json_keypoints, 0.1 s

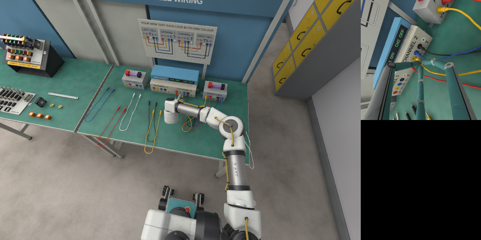R 785 138 76, 83 -4 -55, -55 2 -83, 4, tips 0 -7 199, 9 4 199, -8 4 199. Base. Camera 127 10 985, 47 10 -88, 20 -98 0
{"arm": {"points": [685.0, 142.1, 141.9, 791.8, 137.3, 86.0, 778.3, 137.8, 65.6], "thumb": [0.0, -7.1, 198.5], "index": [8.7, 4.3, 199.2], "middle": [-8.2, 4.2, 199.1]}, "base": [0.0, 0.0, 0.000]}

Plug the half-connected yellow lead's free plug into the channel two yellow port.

{"arm": {"points": [703.6, 166.1, 131.2, 809.6, 166.3, 74.1, 798.7, 166.2, 57.3], "thumb": [0.0, -5.8, 198.8], "index": [4.1, 3.5, 197.6], "middle": [-4.2, 2.5, 197.5]}, "base": [-0.1, 0.0, 0.000]}
